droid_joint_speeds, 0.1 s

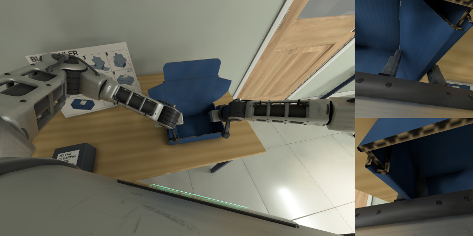R joints 78 32 -116 98 42 -46 72, 483 -102 28, 44 16 -88, -35 94 0, 9. L joints 74 29 -114 113 36 -81 121, 401 118 45, 45 16 -88, -34 94 -1, 50. Torso joints 455. Base. Head 12 56. Camera 108 15 536, 55 12 -83, 21 -98 0

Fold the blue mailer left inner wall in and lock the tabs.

[0.00, 0.00, 0.00, 0.00, 0.00, 0.00, 0.00, 0.92, 0.02, 0.05, 0.01, 0.00, 0.06, 0.06, -0.06, 0.91, 0.000, 0.000, 0.000, 0.00, 0.00, 0.00]
